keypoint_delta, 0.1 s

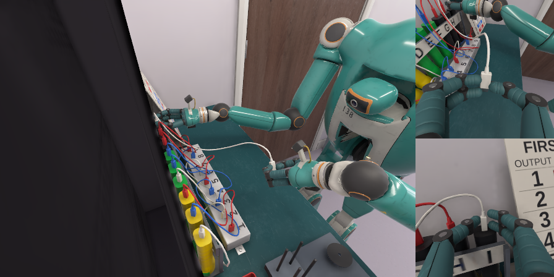R -196 438 622, -98 -2 -21, -21 7 97, 11, tips 0 -16 145, 12 12 146, -12 13 146. L 164 462 402, -49 58 65, 82 6 57, 10, tips 0 15 129, 12 -13 130, -12 -11 130. Base. Camera 633, -3 65 76, 100 4 0

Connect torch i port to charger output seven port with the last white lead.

R507501502502499493499501507t500498500i500505500m500504500 L499501502490497495506498506t500491495i500509495m500505498 B500500500
